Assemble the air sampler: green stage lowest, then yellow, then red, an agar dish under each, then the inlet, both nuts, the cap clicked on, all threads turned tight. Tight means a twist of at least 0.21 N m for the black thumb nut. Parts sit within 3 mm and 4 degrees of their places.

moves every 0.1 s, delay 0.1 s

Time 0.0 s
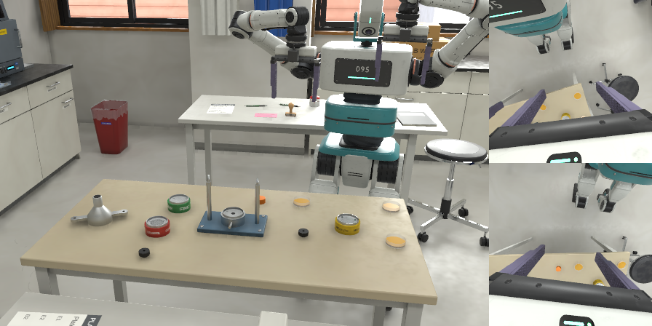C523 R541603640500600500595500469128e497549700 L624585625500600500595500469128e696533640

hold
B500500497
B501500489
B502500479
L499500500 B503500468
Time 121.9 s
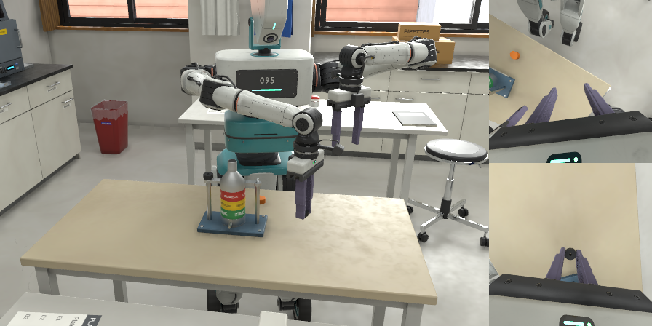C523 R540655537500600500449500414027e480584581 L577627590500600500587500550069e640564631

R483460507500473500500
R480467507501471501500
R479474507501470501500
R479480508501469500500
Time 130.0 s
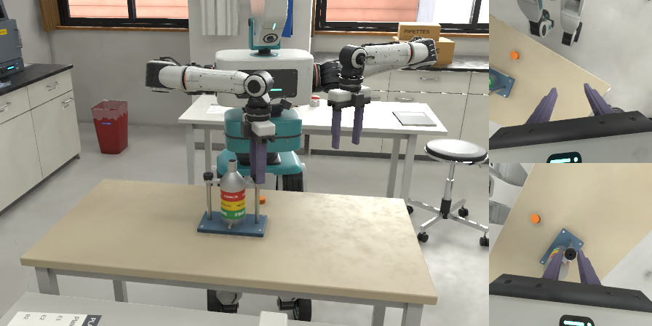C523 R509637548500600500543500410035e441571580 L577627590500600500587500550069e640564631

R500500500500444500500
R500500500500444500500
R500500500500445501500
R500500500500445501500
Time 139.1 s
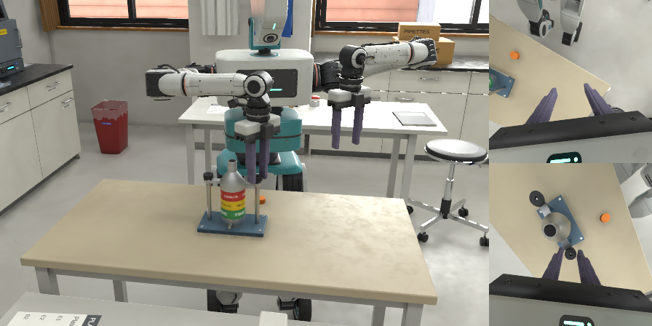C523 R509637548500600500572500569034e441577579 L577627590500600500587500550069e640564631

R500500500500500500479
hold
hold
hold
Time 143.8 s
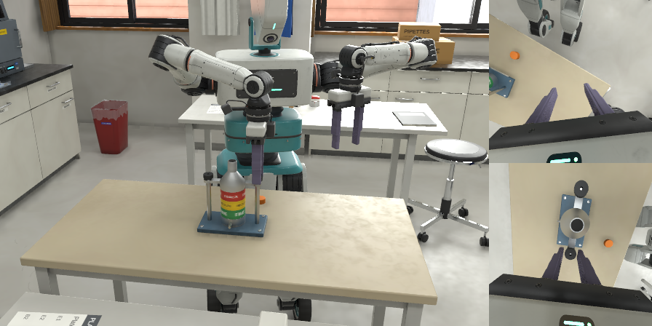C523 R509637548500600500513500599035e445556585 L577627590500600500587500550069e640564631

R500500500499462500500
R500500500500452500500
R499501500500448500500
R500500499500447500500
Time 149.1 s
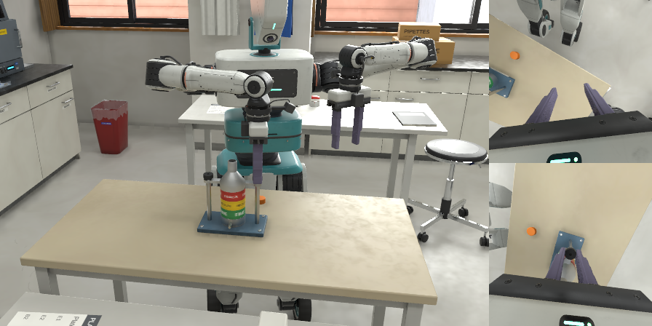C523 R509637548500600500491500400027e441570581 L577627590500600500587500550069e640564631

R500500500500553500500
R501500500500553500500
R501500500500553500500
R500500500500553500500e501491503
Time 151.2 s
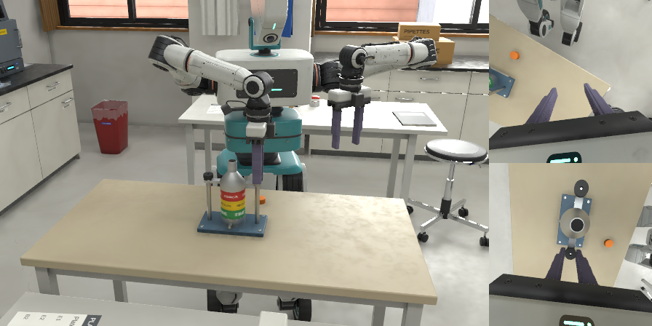C523 R509637548500600500514500599027e445556585 L577627590500600500587500550069e640564631

hold
R500500500500497500500
R501500500500483500500
R501500500500467500500
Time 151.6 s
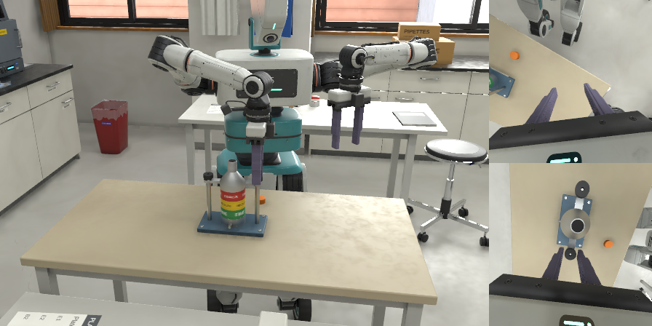C523 R509637549500600500509500600035e445556585 L577627590500600500587500550069e640564631

R500500500500455500500
R499500500499448500500
R500500500499445500500
R500500500500445500500
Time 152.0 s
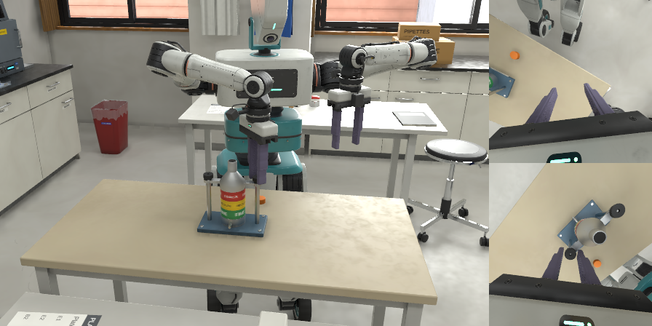C523 R509637549500600500443500582035e443560584 L577627590500600500587500550069e640564631

R500500500500445500500
R500501500500445500500e499506498
R501500500500444500500
R501500500500444500500
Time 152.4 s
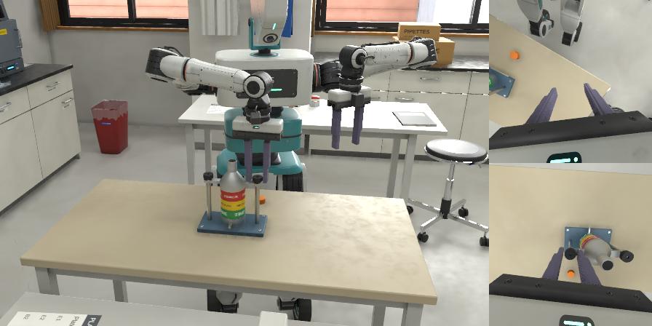C523 R509637548500600500401500513035e442564583 L577627590500600500587500550069e640564631

R500500500500445500500
R499500500500445500500
R499500500500445500500
R500500500500445500500
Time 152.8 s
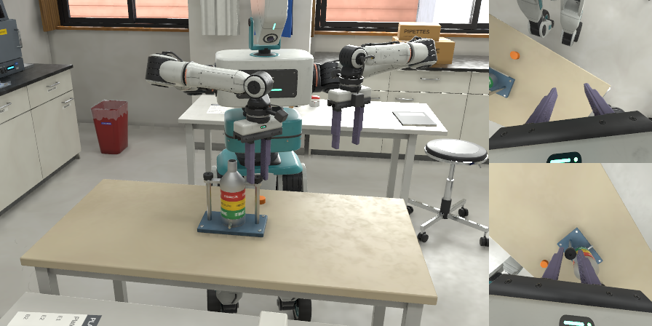C523 R509637548500600500424500436035e442567582 L577627590500600500587500550069e640564631

R500500500500444500500e499504499
R500500500500444500500
R501501500500445500500
R500501500500445500500
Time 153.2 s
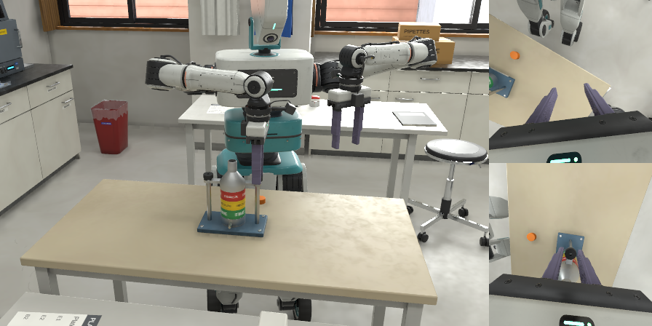C523 R509637549500600500497500400035e441570581 L577627590500600500587500550069e640563631

R500500500500445500500
R500500500500444500500
R500500500500444500500
R500500500500445500500e501502499
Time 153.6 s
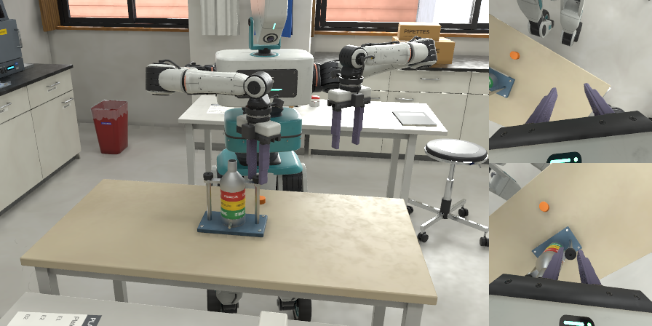C523 R509637548500600500572500430035e441573580 L577627590500600500587500550069e640564631

R500500500500445500500
R500499500500446500500
R500500500500451500500
R500500500500459500500
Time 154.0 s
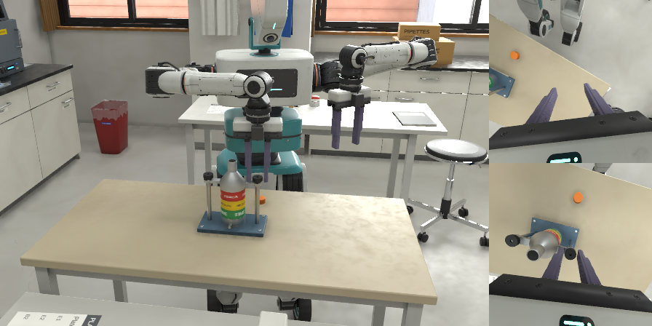C523 R509637548500600500600500504035e441575580 L577627590500600500587500550069e640563631

R500500500500476501500
hold
R500501500500499500500
R500500500500500500478
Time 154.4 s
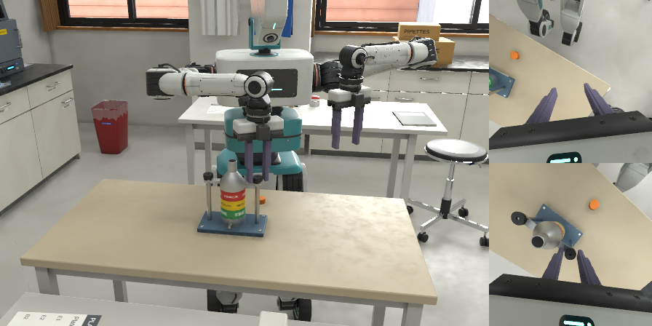C523 R509637548500600500594500533035e441576579 L577627590500600500587500550069e640563631

R500500500
hold
hold
hold
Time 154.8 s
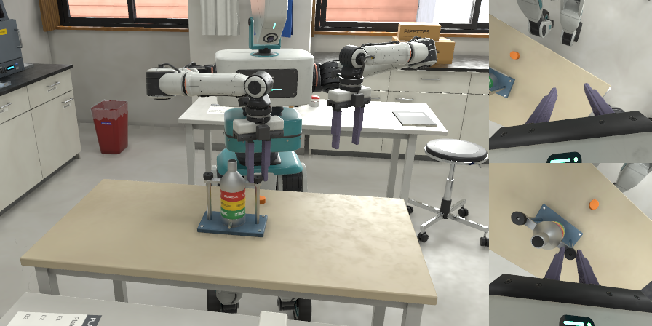C523 R509637548500600500594500533027e441576579 L577627590500600500587500550069e640563631

hold
R500500500500503500500
R500500500500517500500
R500500500500533500500
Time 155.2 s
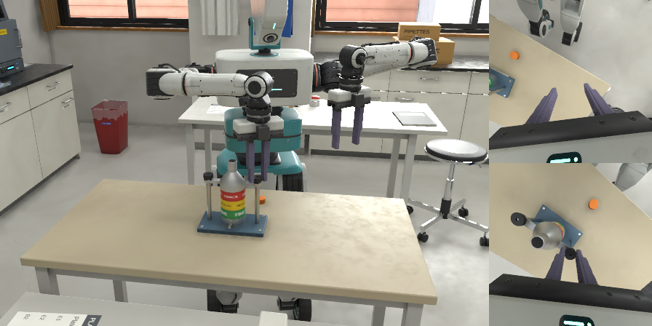C523 R509637548500600500596500529027e441576579 L577627590500600500587500550069e640563631

R500500500500545500500
R500500500500551500500e499493502
R500500500500554500500
R500500500500556500500
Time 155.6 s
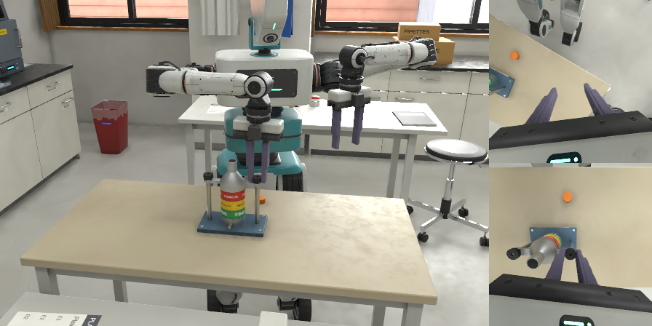C523 R509637548500600500592500461027e441574580 L577627590500600500587500550069e640564631

R500500500500556500500
R500500500500555500500
R500500500500555500500
R500500500500556500500e500492502
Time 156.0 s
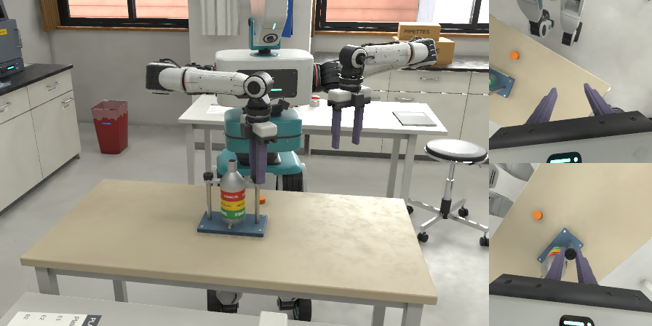C523 R509637548500600500533500406027e441572580 L577627590500600500587500550069e640564631

R500500500500556500500
R500500500500555500500
R500500500500555500500
R500500500500556500500
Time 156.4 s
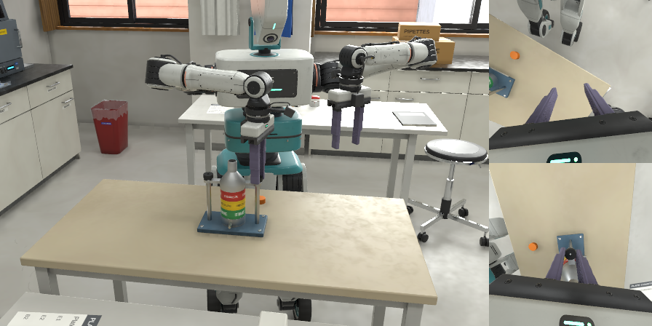C523 R509637548500600500453500412027e441570581 L577627590500600500587500550069e640564631

R500500500500556500500
R500500500500555500500e502489503
R500500500500555500500
R500500500500556500500
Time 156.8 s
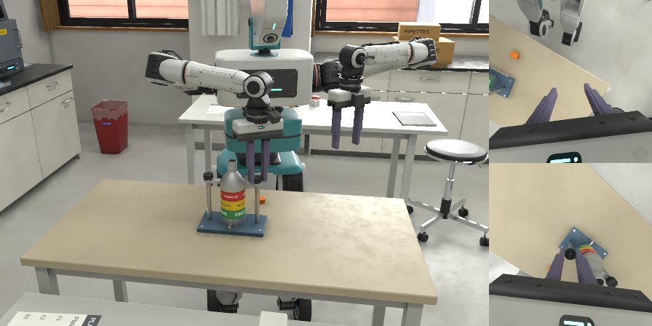C523 R509637548500600500403500476027e442566582 L577627590500600500587500550069e640564631

R500500500500556500500
R500500500500555500500
R500500500500555500500
R500500500500556500500
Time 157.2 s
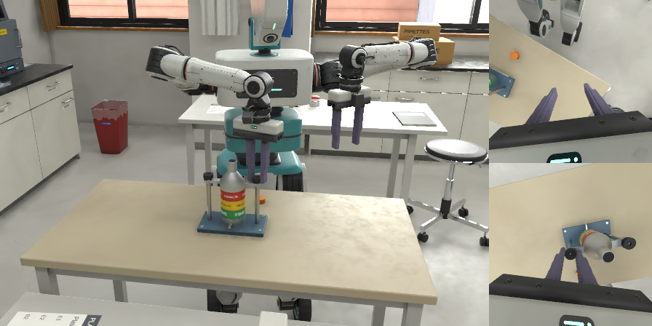C523 R509638548500600500417500556027e442563583 L577627590500600500587500550069e640564631

R500500500500556500500
R500500500500555500500e505488504
R500500500500550500500
R499500500501542500500
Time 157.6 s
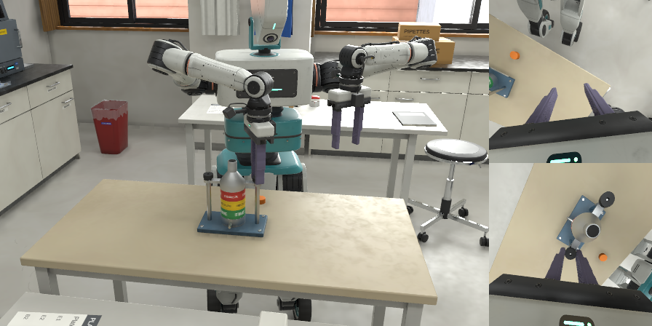C523 R509638548500600499483500598028e444559584 L577627590500600500587500550069e640563631

R500500500500525500500
R500500500500509500500
hold
hold
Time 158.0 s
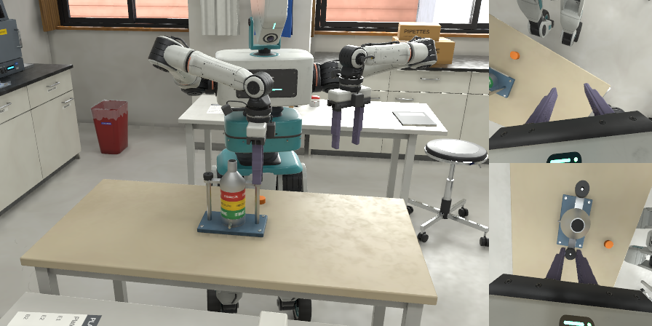C523 R509638548500600500513500599026e445557585 L577627590500600500587500550069e640563631

R500500500500501500516
hold
hold
hold
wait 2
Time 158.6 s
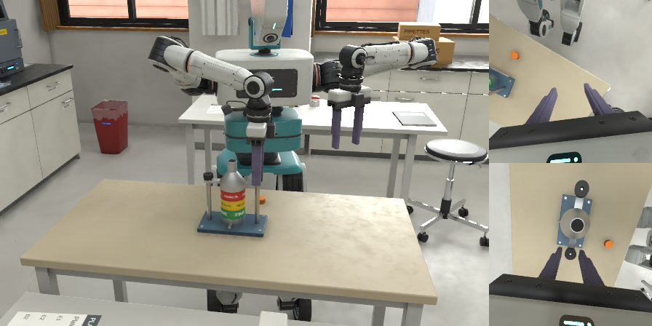C523 R509638548500600500513500599042e445557585 L577627590500600500587500550069e640563631

R500492501500499500500
R500480501500498500500
R501472508500494500500
R502473519500488500500
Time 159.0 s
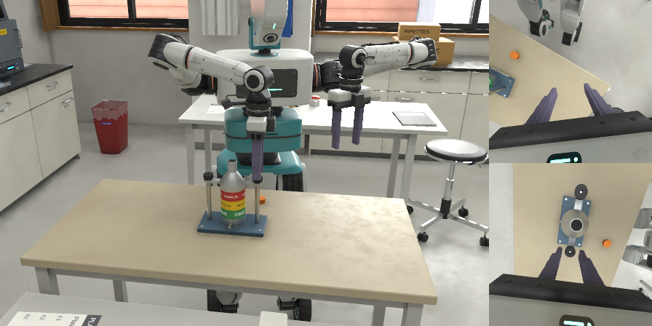C523 R509632549500600500511500599042e445555586 L577627590500600500587500550069e640563631

R502483527500484500500
R502496530500482500500
R502506531500482500512
R503513532501482500500
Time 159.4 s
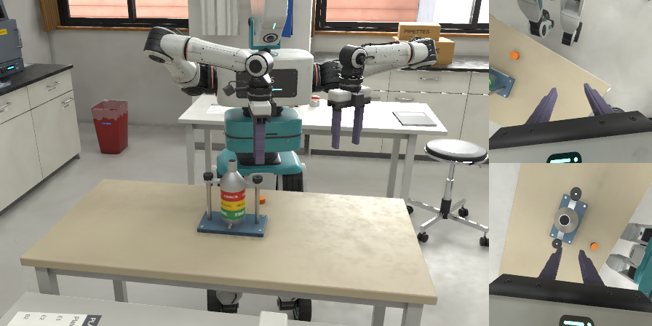C523 R510627561500600499487501599042e441551589 L577627590500600500587500550069e640563631

R503516532501482500500
R503519531501482500500
R502523531501482500500
R502528530500482500500
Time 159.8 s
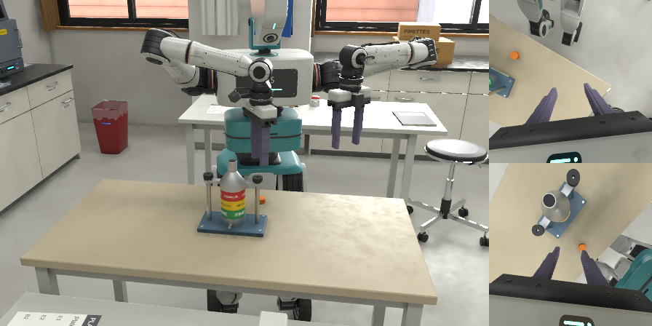C523 R511634574500600500460500592054e439552589 L577627590500600500587500550069e640563631

R502534529500483500500
R502541526501484500500e509512492
R502545520501487500500
R501545513500491500500
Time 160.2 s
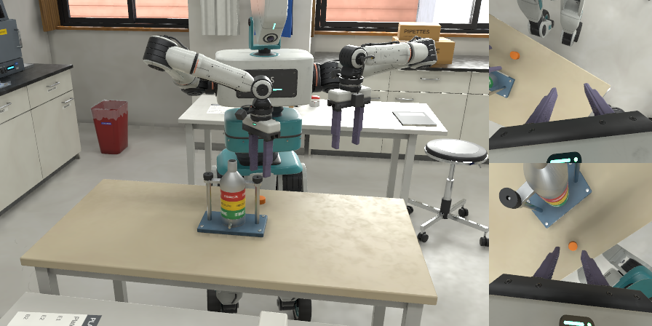C523 R512650586500600500439500579054e441556586 L577627590500600500587500550069e640564631

R500539507500494500500
R500530502
R500519500500499499500
hold
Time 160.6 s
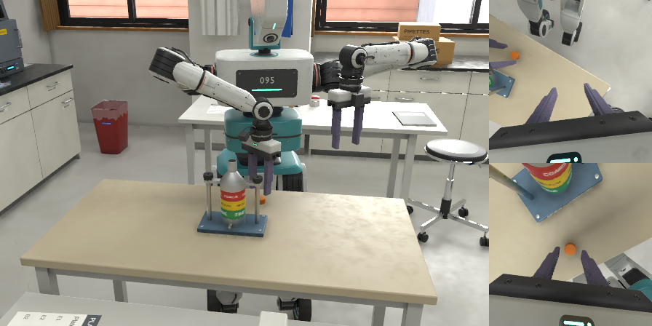C523 R512666589500600500433500574054e445564582 L577627590500600500587500550069e640563631

hold
hold
R500500500
R500502500
R500510500
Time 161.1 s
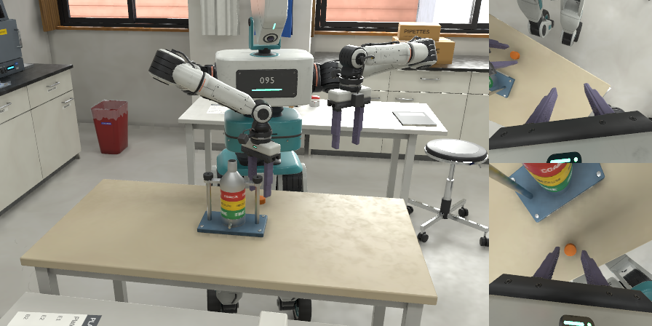C523 R512666589500600500433500574054e445565582 L577627590500600500587500550069e640563631

R501517500
R501517500
R500512500
R500506500
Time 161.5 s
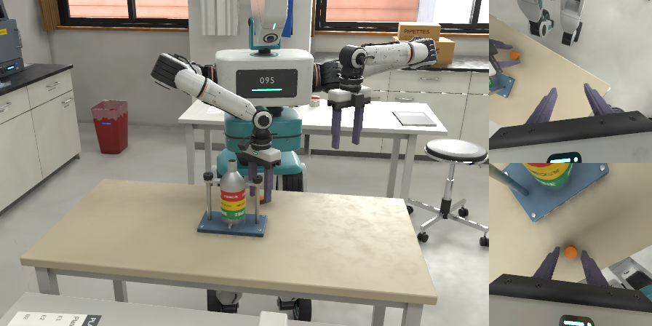C523 R512672589500600500433500574054e447568580 L577627590500600500587500550069e640564631

R500502500
hold
R500500500500500500466
hold
hold
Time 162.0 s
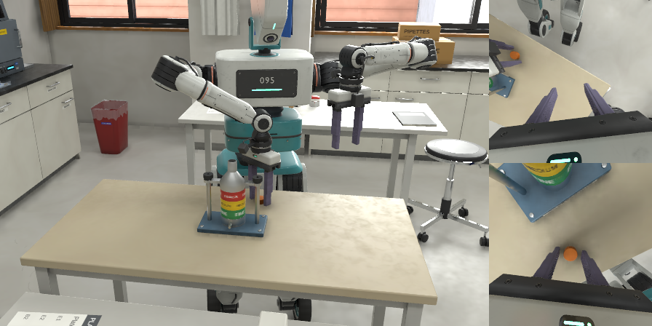C523 R512674589500600500433500574054e447569580 L577627590500600500587500550069e640564631

hold
hold
hold
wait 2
R500487500
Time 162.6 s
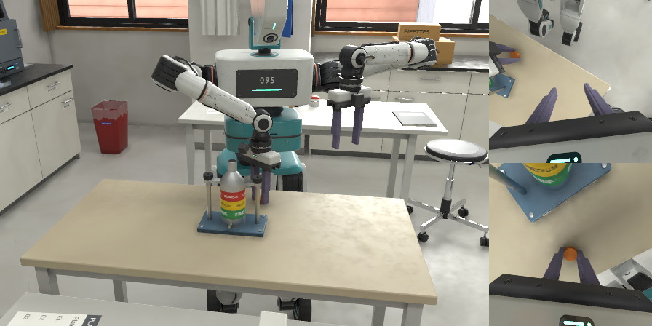C523 R512674589500600500433500574033e447569580 L577627590500600500587500550069e640564631

R500474499
R499462498
R498455496500499501500
R495452492
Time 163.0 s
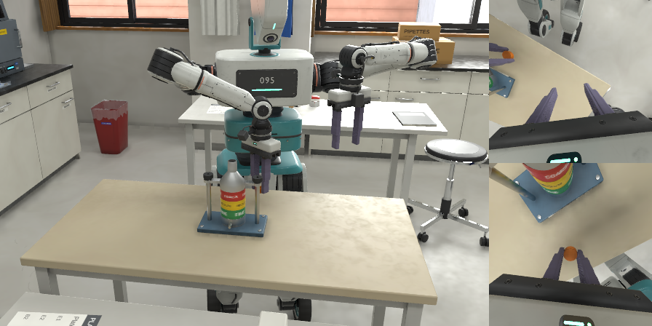C523 R512661588501600500432501574033e444564582 L577627590500600500587500550069e640564631

R493453488
R491455484501499500500
R489458480e484485512
R487461475500498500500
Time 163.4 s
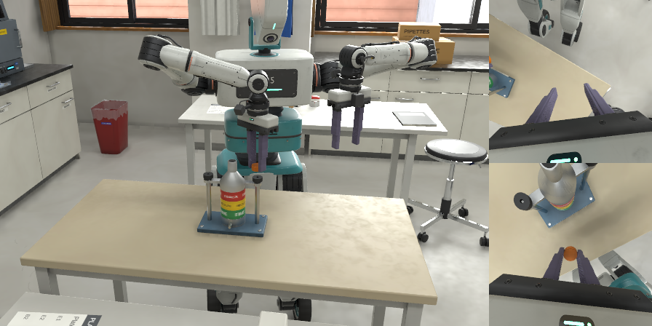C523 R509641582500600500431500573033e437556587 L577627590500600500587500550069e640564631

R485463472
R483466469500498501500
R482469467500498501500
R481472465500498500500
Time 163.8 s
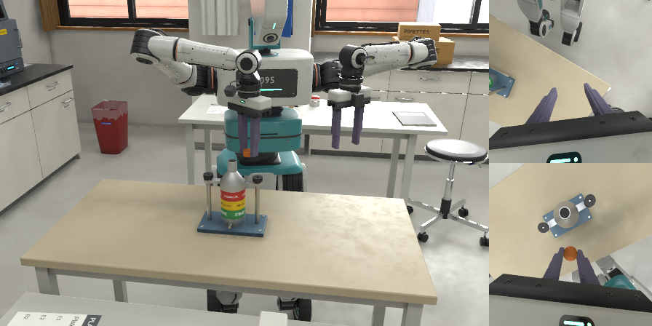C523 R502625570500600500429500570033e431552591 L577627590500600500587500550069e640563631

R480476464499498500500
R480486465499498500500
R482497469499498501500
R489509480
